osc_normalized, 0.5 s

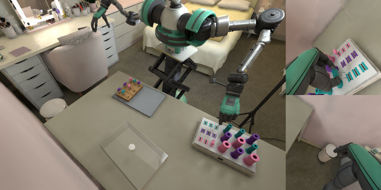R 382 -404 307, 0 0 -100, 100 0 0, 96, tips 15 -12 123, 21 106 124, 4 106 125, -13 107 122, -28 104 102. L 279 586 112, 3 21 -98, -94 -31 -10, 11, tips 15 -28 124, 15 -63 125, 7 -45 62, -10 -43 55, -22 -42 51. Base. Camera 823 643 719, -42 -54 -73, -78 63 -2

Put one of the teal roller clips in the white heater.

[0.000, 0.000, 0.000, 0.000, 0.000, 0.000, -1.00, 0.000, 0.000, 0.000, 0.000, 0.000, 0.000, 0.000, 0.000, 0.000, 0.000, 0.000, 0.000, 0.000, 0.000, 0.000, 0.001, -0.015, -0.064, -0.022, 0.111, 0.068, 1.00, 0.000, 0.000, 0.000, 0.000, 0.000, 0.000, 0.000, 0.000, 0.000, 0.000, 0.000, 0.000, 0.000, 0.000, 0.000, 0.000, 0.000, 0.000]
